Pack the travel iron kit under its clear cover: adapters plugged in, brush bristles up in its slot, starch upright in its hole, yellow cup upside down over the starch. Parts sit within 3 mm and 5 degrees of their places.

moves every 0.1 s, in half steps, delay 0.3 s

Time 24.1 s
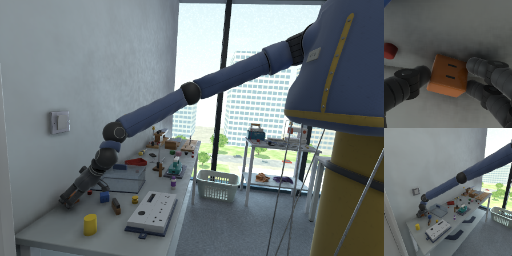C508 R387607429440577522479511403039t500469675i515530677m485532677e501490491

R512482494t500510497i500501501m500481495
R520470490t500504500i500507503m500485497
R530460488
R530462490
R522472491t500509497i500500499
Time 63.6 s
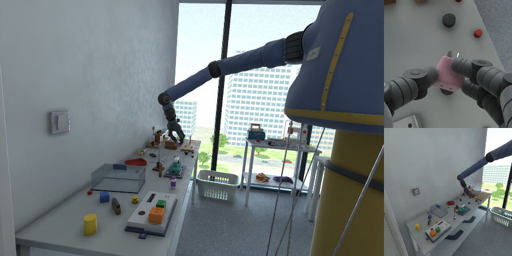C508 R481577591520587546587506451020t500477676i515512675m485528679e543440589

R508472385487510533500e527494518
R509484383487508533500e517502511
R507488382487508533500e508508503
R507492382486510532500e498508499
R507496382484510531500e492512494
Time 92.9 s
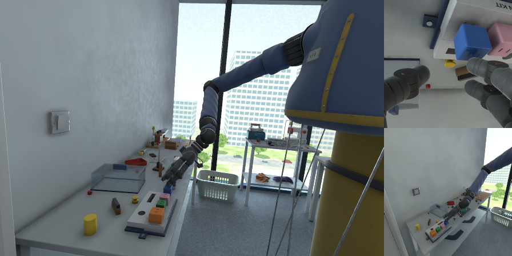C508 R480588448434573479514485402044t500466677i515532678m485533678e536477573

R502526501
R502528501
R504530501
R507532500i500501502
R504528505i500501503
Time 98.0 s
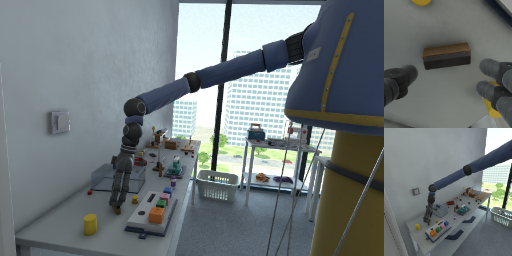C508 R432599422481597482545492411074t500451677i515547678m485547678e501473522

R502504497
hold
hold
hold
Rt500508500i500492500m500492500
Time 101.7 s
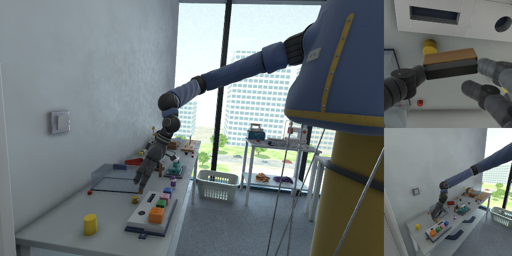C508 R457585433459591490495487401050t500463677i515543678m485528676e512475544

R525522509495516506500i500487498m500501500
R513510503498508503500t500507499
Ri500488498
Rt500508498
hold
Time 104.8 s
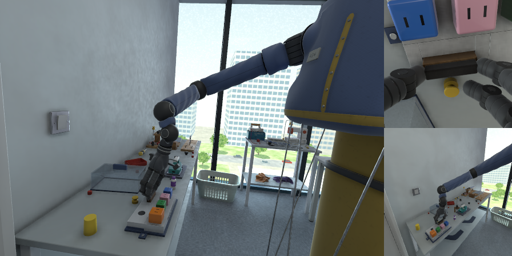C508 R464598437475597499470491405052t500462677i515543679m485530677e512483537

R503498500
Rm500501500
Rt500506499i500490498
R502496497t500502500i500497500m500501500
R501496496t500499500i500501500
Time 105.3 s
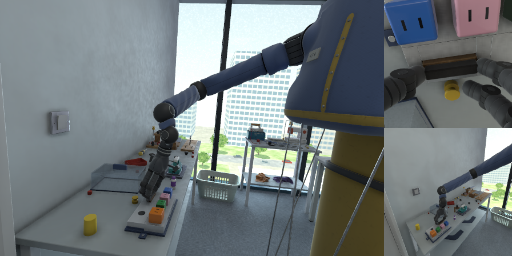C508 R465600437475597499469491405051t500462676i515543679m485529677e512484537

R501496496t500498500i500502500m500502500
R501496496t500497500i500503500m500503500
Rt500496500i500504500m500505500
R502496497t500492500i500505500m500513501
R503488500i500502500m500512501
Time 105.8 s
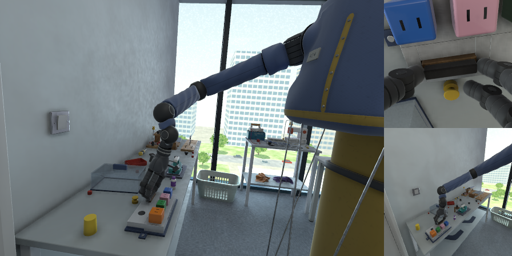C508 R464600436475597499469491405055t500460677i515544679m485531677e512484537

R503476500t500496500i500499500m500509501e495484504
R503460500m500504500
R503448500m500502500
R503454500i500499499
R503468500m500501500
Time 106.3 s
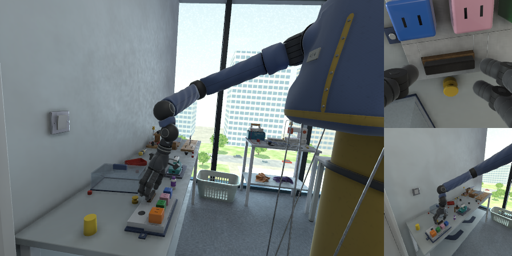C508 R464597436475597499469491405071t500452677i515548679m485544678e511482537

R501482498
hold
hold
R505498504499506504500t500504500i500496500m500496500
R508496509497514508500t500512500i500488500m500488500
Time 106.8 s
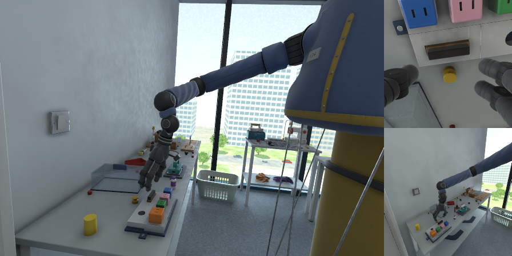C508 R465589437475597499469491405071t500452677i515546678m485546678e510478539

R515496514491522511500t500512500
R518494519489528514500t500512500i500488500m500488500
R521494521487530517500t500504499i500497500m500497500
R522492524485532519500t500514496i500489498m500490498
R522492524484532518500t500502500i500499500m500499500e539508550
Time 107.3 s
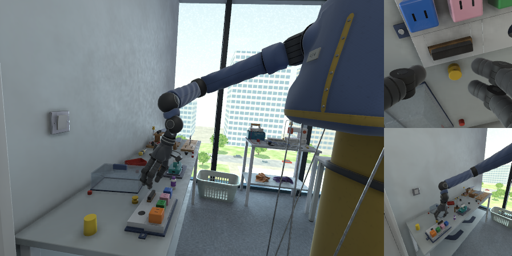C508 R466588439469595499459485410050t500463677i515536678m485535678e512479542

R520492523484530518500t500511497i500492498m500491498
R521492521482530517500t500497502i500502501m500502501
R523492523481530515500t500496502i500501501m500501501
R522490524479530514500t500494502
R522490524477528513500
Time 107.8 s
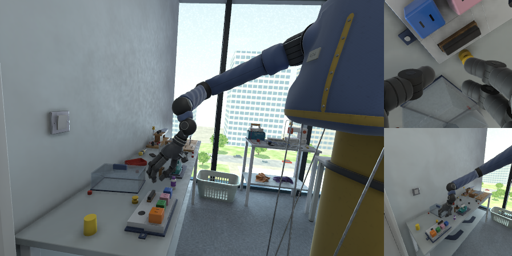C508 R470587446454589497439466429030t500475674i515527677m485527677e521482554

R522492524476528512500
R522492527474530511500e556494558
R522490524474528508500
R522490524472528506500
R520490523474526505500
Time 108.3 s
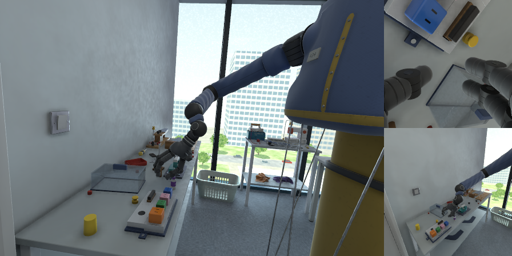C508 R475585453443582494427447457038t500469677i515529678m485529678e535485567

R521492526472526504500
R519490525472526501500
R521492526470526500500
R520494523470526497500
R519498525470526497500e542480534
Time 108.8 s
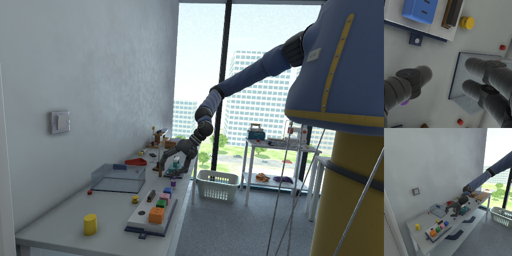C508 R479583459439578490423438487038t500469677i515529678m485529678e547484580

R519500522471524495500
R517502523471524495500
R517506521470524492500
R517510521472524491500
R514514518472524491500
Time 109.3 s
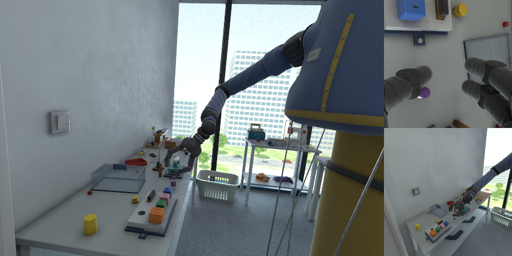C508 R484583467438577483422443526038t500469677i515529678m485529678e558480589

R514516518470524490500
R515518517471524488500
R514518518474522488500
R510512513480518490500
R510508507488512493500
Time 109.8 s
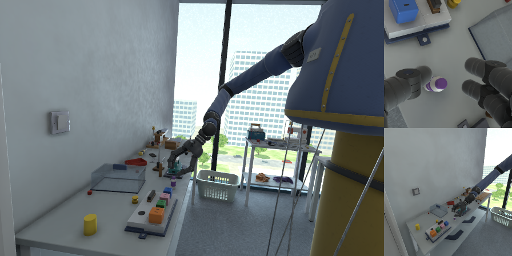C508 R488587472441577476427462557038t500469677i515529678m485529678e567478595

R506502502494506498500
hold
R501498498500500500500
hold
hold
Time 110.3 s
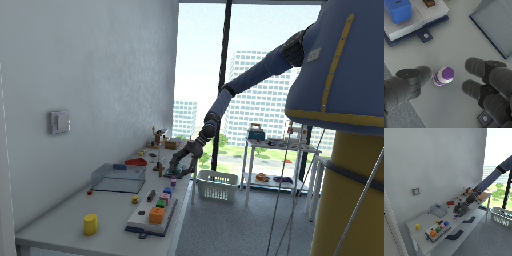C508 R489590475443578473433475570038t500469677i515529678m485529678e570477597

R500506497
R495516496e494506495
R491526495e489510491
R486532495
R489532494500498500500
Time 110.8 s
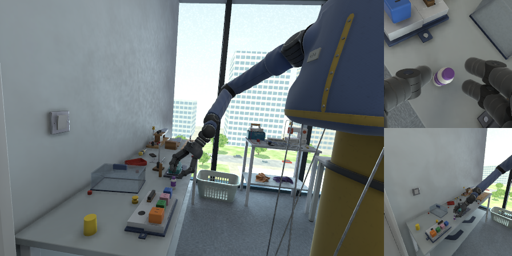C508 R489591475443578473433475569038t500469677i515529678m485529678e570477597

R492528497
R495518496
R498512496
hold
hold
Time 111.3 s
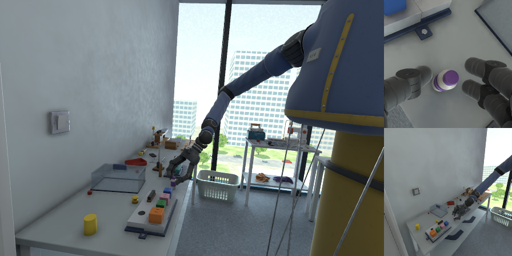C508 R486599474443578472432475569038t500469677i515529678m485529678e568481594

hold
Rt500508500i500492500m500492500
Rt500501500i500499500m500499500
R501498498t500506499i500496499m500496499
Rt500505500i500495500m500495500
Rt500505500i500496500m500496500
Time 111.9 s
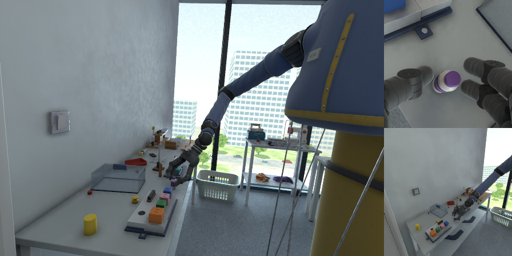C508 R485601474443578472432475569031t500473677i515526678m485526678e567483593

Rt500504500i500496500m500496500
Rt500504500i500495500m500495500
Rt500501500i500499500m500499500
Rt500505498i500497499m500496498
Rt500510496i500494498m500492497
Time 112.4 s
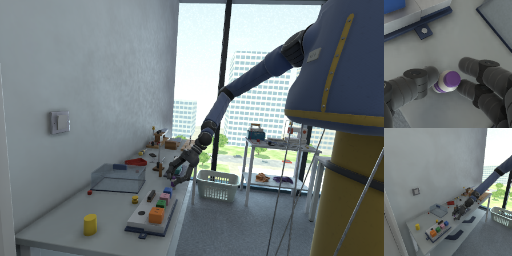C508 R485601474443578472432475569022t500478676i515522678m485522678e567483593

Rt500512495i500492497m500490496
hold
R503492500t500511496i500496498m500487496
R503482500t500510497
R501466498i500499500
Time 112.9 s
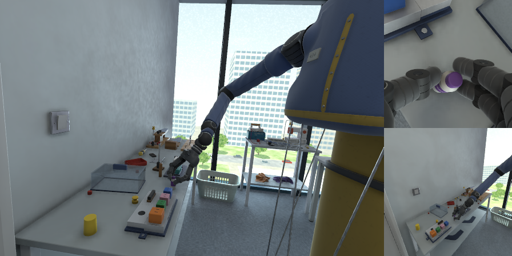C508 R485601474443578472432475569014t500481675i515514676m485522678e567483593

R502452497i500498500m500486496
R501450498
R500460497
R501476498t500511496i500497499m500485495
R502488497
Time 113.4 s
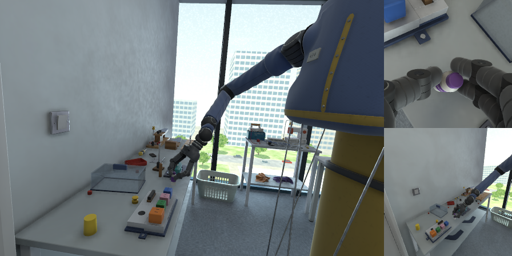C508 R486593474443578472432475569013t500482676i515512675m485522678e568480594

hold
Rt500510497i500499500m500486496
Rt500509497
R501492496496502502500e500492503
R499482489491504505500t500508497i500499500m500489497
R497470478483506509500t500507498i500500499m500490497
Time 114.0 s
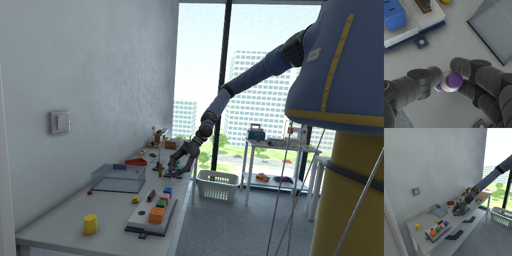C508 R485589474443578472432475569012t500482676i515512675m485522678e568477596

R492456464475510513500t500506498i500501500
R489448456468512516500t500505498m500491497
R486450449467512517500
R484460439465514516500t500505498m500490497
R479472426466514514500e490558470
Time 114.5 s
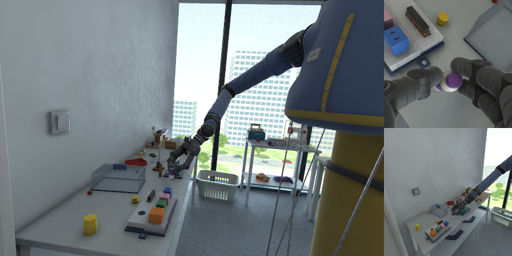C508 R483582468436569465438481576013t500482676i515512675m485522679e570477596

R473488414469518511500t500506498m500489497e476580449
R470504398475522506500e466600429
R469512393486524499500i500499500e458608410
R470514394499528492500e448604397
R471516400510532487500m500491497e441598384
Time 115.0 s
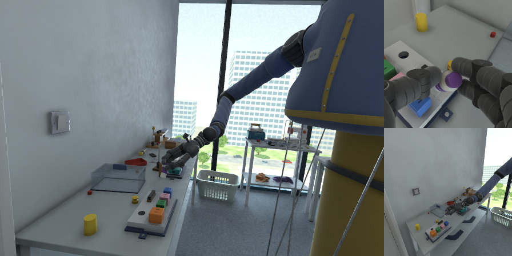C508 R477575449425550457450500587014t500481676i515513676m485522679e569490590

R475514408517532485500e437588371
R478516417521532486500t500505498i500501500m500492497e431572366
R480520424524532485500e414550356
R483524434524530485500t500504498e398522354
R485524443524528488500t500505498i500501500m500491497e388490361
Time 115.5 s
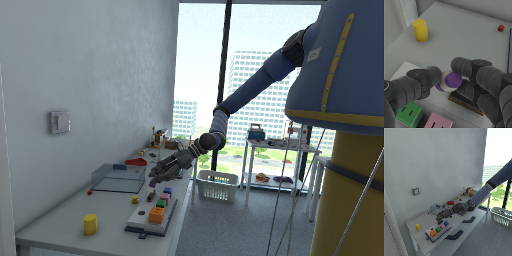C508 R469580425421558479475500597014t500481677i515513676m485522679e555517561

R488522450522524491500t500507498i500499500m500490497
R489514461518520493500t500509497m500489497
R495508474514516495500t500510496i500498499m500488496
R501502486508508496500t500509497i500498499
Rm500489496
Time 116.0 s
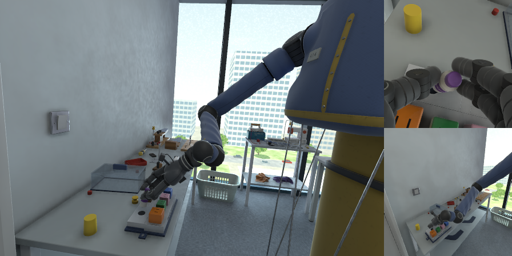C508 R464587410426566509497483599014t500481676i515513676m485521678e529519525

Rt500508497i500499500m500488496
hold
Rt500507497
R501504496500502500500t500507498i500500501m500490497
R501510496
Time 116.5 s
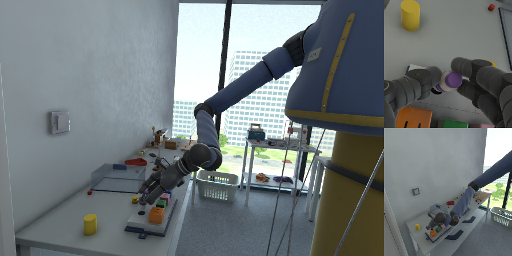C508 R464588408428567516502479598013t500481676i515513676m485521678e522516515

R502514497502502501500m500489497
R503514500t500506498m500490497
R501510498t500505498i500501499m500491497
R504508498t500503499i500502500m500492498
Ri500503500m500493498
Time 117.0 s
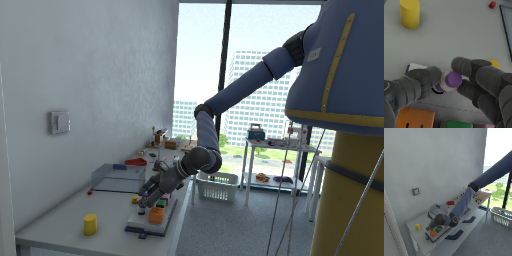C508 R463591408428567518504478598014t500481677i515513677m485522679e522517513

R507500498
R506498499501500498500t500505498i500501500m500491497
R504500498501500496500t500506498i500499500
R501500496503500492500t500507498i500498500m500490497
R496502495506500489500
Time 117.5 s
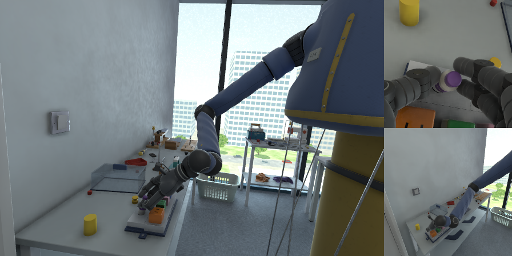C508 R464593408428567518503478597016t500480677i515516677m485521679e523518513

R493502492507500485500
R492504494507500480500t500506498m500491497
R492504494507500480500t500505498i500501500m500492497
R492504494508500483500t500504499m500492498
R496502495505500491500t500503499i500502501m500493498
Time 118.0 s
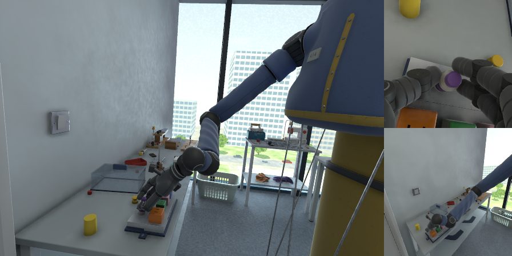C508 R463594407436574521501474596015t500481677i515514677m485521679e531527512

hold
R501496498
hold
Ri500501500m500494498
Rt500503499
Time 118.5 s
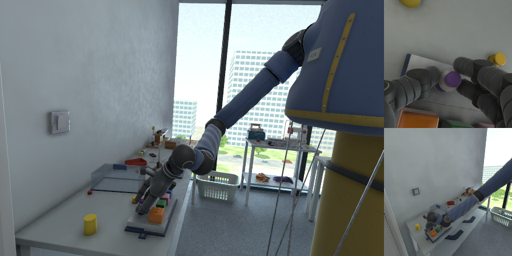C508 R461596407444579524498469595016t500480677i515515677m485521679e539536507

R503502500
R502510501
R503510502t500504499m500493498
Rt500505498i500499500
hold
R501500498
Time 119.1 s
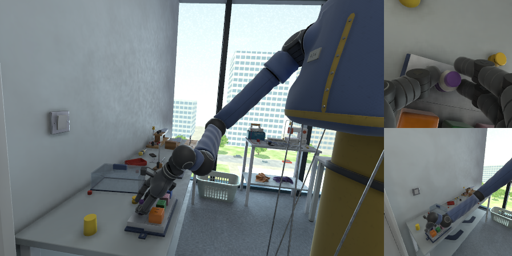C508 R461597407444579524498470595017t500480677i515516677m485521678e540537507

hold
Rt500502500m500496499
Rt500499500m500499500
R503496500t500498500i500502500m500501500
Rt500497500i500504500m500503500
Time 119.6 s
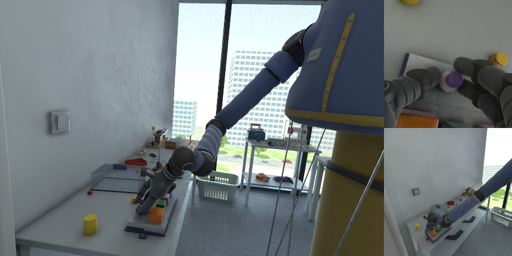C508 R461597407444579524498470595016t500481677i515516677m485522679e540537507

R501496498t500496500i500505500m500504500
Rt500492500i500510501m500508500
R504490498m500504500
R508480496i500507500m500502499
R512468494m500499499
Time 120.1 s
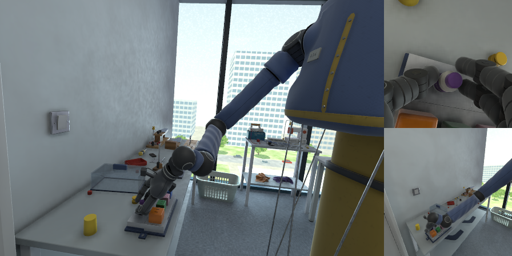C508 R461597408444579524498470595022t500477677i515519677m485525679e540537507

R515456494
R516454492i500501500
R510462493
R509478495
hold
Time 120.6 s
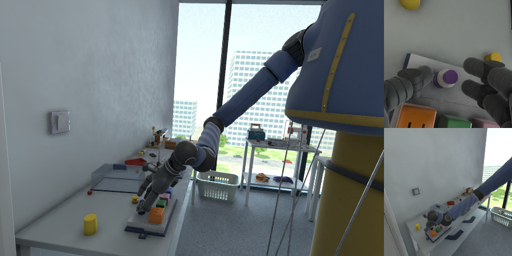C508 R462593407443579524498470595035t500470677i515528678m485528678e536533509

hold
R501496496m500501500
R499492494496498505500t500493499i500508500m500507500
R493486492491492508500
R486478495486484515500t500494500m500506500
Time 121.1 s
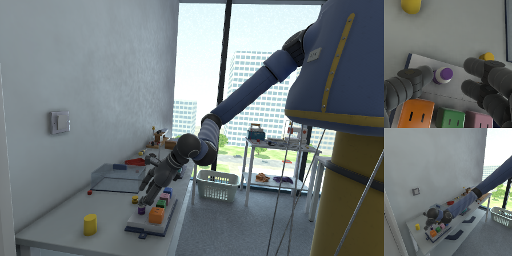C508 R464587406444579524498470595035t500470677i515528678m485528678e533530509

R480474493483480519500i500502500
R476474492481476525500
R471476488479476527500
R463484486481474528500e618570527
R452494483484474528500e605556525
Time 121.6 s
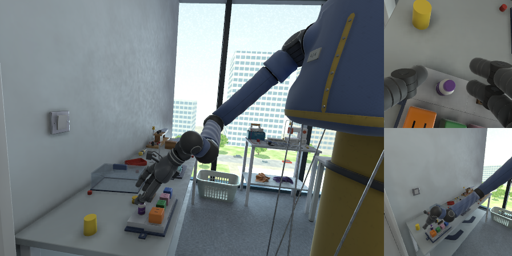C508 R461583404435575511491478597050t500463677i515535678m485535678e539533515

R437502480487472523500e568534517
R425510473495470516500e532516504
R420518469506472502500e497506480
R422524470516474489500e475502453
R435528476521478479500e471506432
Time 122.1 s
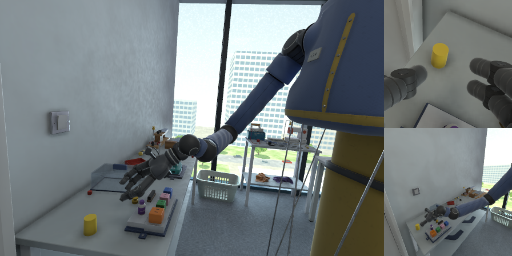C508 R448579400421559485473489596050t500463677i515535678m485536678e561547521

R452532481522484474500e474508419
R470526487517488478500e480508427
R482516491512492484500
R492506497
R500500497502498497500
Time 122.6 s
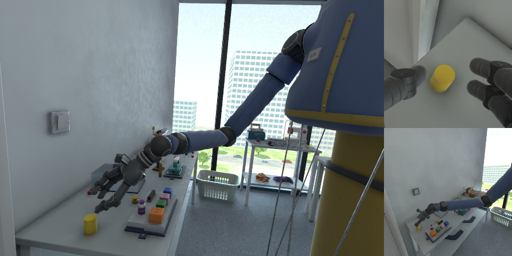C508 R430587393432570478452481586050t500463677i515535678m485536678e556548508

hold
hold
R497508498
R494518498
R491530498
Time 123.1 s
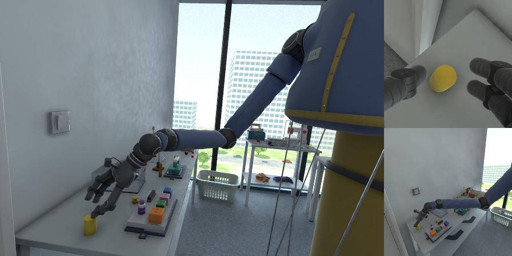C508 R427590392438576479447480583050t500463677i515535678m485536678e554549501

R491534495
R491534495
R491526495
R495518496499498502500
R498512496e492496501
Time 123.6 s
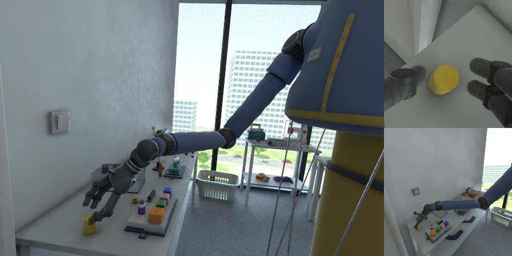C508 R425596391438576479448480583050t500463677i515535678m485536678e554548500

hold
hold
hold
hold
Rt500505500i500496500m500496500
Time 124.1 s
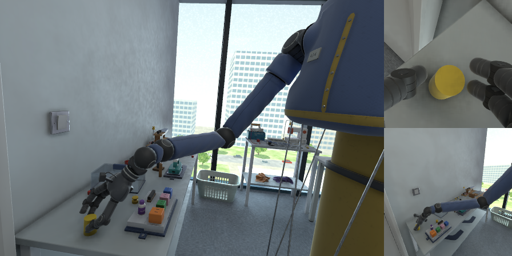C508 R424602391438576479447480582050t500463677i515535678m485536678e552548500

Rt500512500i500489500m500488500
Rt500504500i500497500m500497500
Rt500504499i500497500m500497500
Rt500504500i500497500m500497500
Rm500495500
Ri500496500m500495500
